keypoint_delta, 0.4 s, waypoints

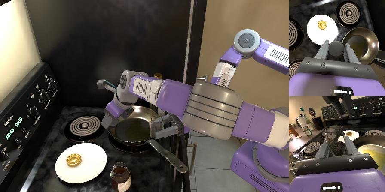R 38 624 667, -93 9 -35, -36 0 93, 50. L -125 573 667, -42 87 27, 56 1 83, 49. Camera 786, 0 58 82, 100 1 0

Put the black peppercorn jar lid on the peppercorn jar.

R500500500497499510504499491 L567460486553499510528501564
